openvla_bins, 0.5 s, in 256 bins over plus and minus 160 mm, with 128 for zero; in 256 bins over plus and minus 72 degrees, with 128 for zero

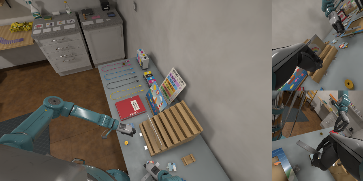R 85 489 804, -1 59 81, -67 -61 43, 6, tips 18 31 107, 19 59 109, 6 45 63. L -30 297 897, 36 59 72, -92 12 37, 0, tips 14 -39 124, 21 -48 125, 4 -49 125. Base. Camera 1020, 1 -59 -80

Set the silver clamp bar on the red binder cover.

104 127 130 128 125 125 0 128 128 128 128 128 128 128 128 128 128 128 128 128 128 128 0 128 128 128 128 128 128 128 128 128 128 128 128
